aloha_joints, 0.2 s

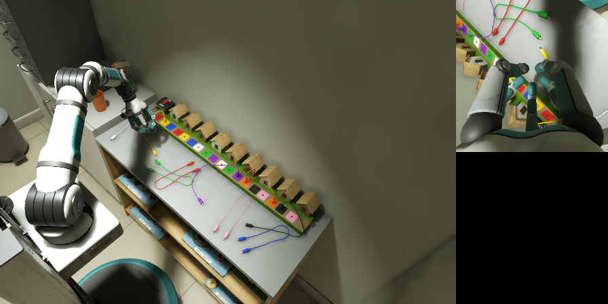R joints -41 61 69 -26 73 -14, 569 306 139, 4 -53 -84, 38 79 -48, 28, tips 0 -22 147, 21 -7 147, 13 18 147, -13 17 146, -21 -7 147. Torso joints 774. Base. Camera 17 -603 1203, 51 39 -77, 66 -75 6
[-0.720, 1.058, 1.205, -0.461, 1.275, -0.248, 0.17, 0.000, -0.022, 0.147, 0.021, -0.007, 0.147, 0.013, 0.018, 0.147, -0.013, 0.017, 0.146, -0.021, -0.007, 0.147, 0.774, 0.000, 0.000, 0.000]

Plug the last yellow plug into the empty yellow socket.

[-0.671, 1.092, 1.152, -0.350, 1.338, -0.481, 0.18, 0.000, -0.022, 0.147, 0.021, -0.007, 0.147, 0.013, 0.018, 0.147, -0.013, 0.018, 0.146, -0.021, -0.007, 0.147, 0.774, 0.000, 0.000, 0.000]
